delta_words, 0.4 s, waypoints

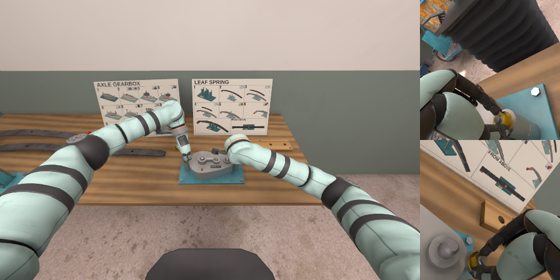R 117 502 365, 0 100 0, 44 0 90, 5, tips 10 26 104, 14 49 105, 6 37 53. L -101 502 363, 2 100 0, -49 1 87, 5, tips 13 -25 104, 17 -49 105, 6 -38 52. Base. Head 0 41. Camera 589, 0 73 69, 100 0 0

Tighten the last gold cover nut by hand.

R left 1 down 1 away 1 ccw 1 close 1t500499500i500501500m500500500 L left 1 down 1 ccw 1 tipleft 1 close 1t500501500i500499500m500500500 B500500500
